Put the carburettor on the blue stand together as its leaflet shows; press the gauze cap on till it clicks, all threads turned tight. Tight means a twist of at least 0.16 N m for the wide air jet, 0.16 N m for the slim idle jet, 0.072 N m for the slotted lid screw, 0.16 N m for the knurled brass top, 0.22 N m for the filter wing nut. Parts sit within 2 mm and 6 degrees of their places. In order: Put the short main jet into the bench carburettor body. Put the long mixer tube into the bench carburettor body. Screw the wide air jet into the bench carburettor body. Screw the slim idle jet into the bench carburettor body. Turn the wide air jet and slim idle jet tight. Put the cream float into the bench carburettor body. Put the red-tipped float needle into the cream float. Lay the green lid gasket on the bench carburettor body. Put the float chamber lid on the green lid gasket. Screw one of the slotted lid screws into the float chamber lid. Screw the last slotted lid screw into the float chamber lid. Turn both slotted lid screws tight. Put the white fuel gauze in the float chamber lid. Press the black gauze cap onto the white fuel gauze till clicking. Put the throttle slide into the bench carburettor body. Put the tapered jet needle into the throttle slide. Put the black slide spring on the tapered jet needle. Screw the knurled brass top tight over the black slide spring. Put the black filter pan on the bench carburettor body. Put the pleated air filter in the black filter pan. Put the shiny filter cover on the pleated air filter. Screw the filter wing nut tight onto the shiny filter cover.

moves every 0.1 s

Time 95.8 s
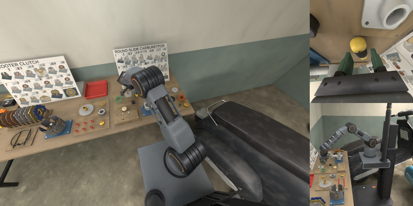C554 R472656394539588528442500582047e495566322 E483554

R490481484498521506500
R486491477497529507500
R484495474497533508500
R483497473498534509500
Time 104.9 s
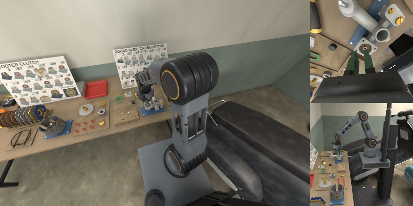C554 R484641355500600501588501452017e519540296 E483554

R448499486500497500500
R443505485500497500500
R441509483499497500500
R441511483499497500500
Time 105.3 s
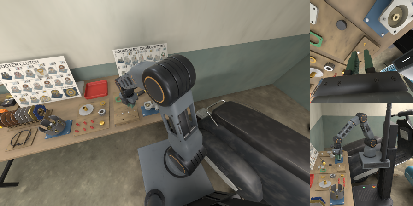C554 R460643349501600500590500456017e509543298 E483554

R442511484500497500500
R446511485
R459514488500498501500
R474517493
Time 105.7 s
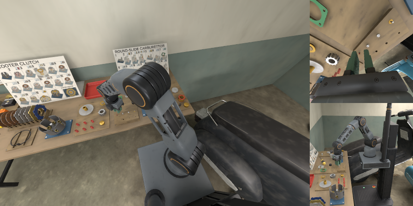C554 R440648343501600501591500459017e496549300 E483554

R488514497
R496509499
hold
hold
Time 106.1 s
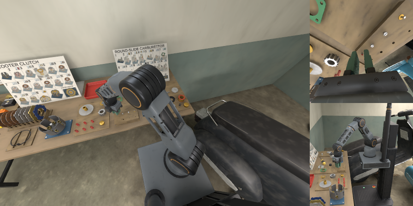C554 R438651342500600501591500459017e493552301 E483554

hold
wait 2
R500503500
R500506500
R501510500
